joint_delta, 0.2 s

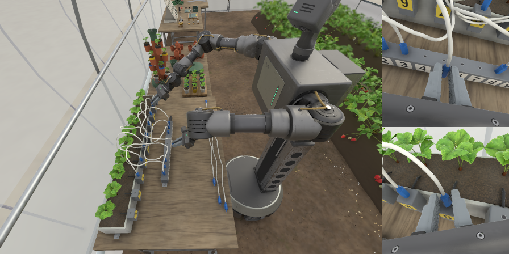R joints 84 43 -116 84 -6 -16 -81, 733 -277 129, 75 32 -58, 40 -92 0, 20. L joints 87 -4 -128 100 -72 -62 23, 579 46 89, 82 -2 -58, -3 -100 0, 12. Torso joints 775. Base. Camera 474 627 884, 1 -66 -75, -100 3 -4

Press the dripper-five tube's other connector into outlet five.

R515505505512482498506500 L499500500500499499501488
